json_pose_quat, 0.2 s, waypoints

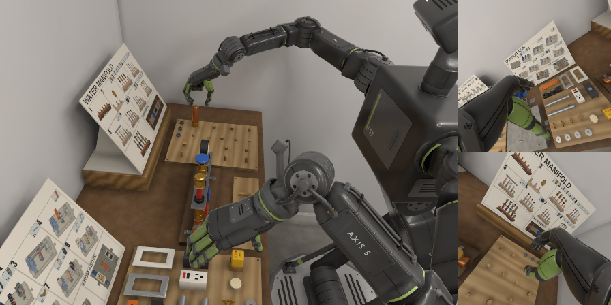R 559 -378 1012, 0 0 -100, 99 -14 0, 39, tips 15 20 124, 24 74 126, 6 74 125, -10 40 66, -21 39 60. L 519 298 1113, 0 0 -100, -100 0 0, 96, tips 15 12 123, 21 -106 124, 4 -106 125, -13 -107 122, -28 -104 102. Base. Camera 584 650 1635, -11 -76 -64, -99 8 8
{"right": {"position": [0.559, -0.378, 1.012], "rotation": [0.002, 0.756, 0.655, 0.001], "gripper": 0.039, "thumb": [0.015, 0.020, 0.124], "index": [0.024, 0.074, 0.126], "middle": [0.006, 0.074, 0.125], "ring": [-0.010, 0.040, 0.066], "little": [-0.021, 0.039, 0.060]}, "left": {"position": [0.519, 0.298, 1.113], "rotation": [0.001, 0.707, -0.707, -0.001], "gripper": 0.096, "thumb": [0.015, 0.012, 0.123], "index": [0.021, -0.106, 0.124], "middle": [0.004, -0.106, 0.125], "ring": [-0.013, -0.107, 0.122], "little": [-0.028, -0.104, 0.102]}, "base": [0.000, 0.000, 0.000]}

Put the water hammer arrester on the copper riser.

{"right": {"position": [0.562, -0.428, 0.995], "rotation": [0.001, 0.753, 0.658, 0.000], "thumb": [0.015, 0.020, 0.125]}}
